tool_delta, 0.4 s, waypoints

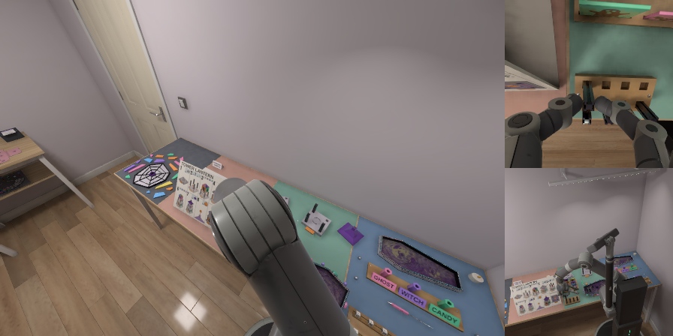R -69 773 394, 4 100 -3, 84 -5 -54, 15, tips 0 -20 176, 30 124 157, 0 17 178, -30 125 157. Base. Head 33 42. Camera 867, 0 66 75, 100 0 0

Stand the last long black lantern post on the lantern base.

R500500502500500500485t500507498i500496504m500488497r500495504 B500500500
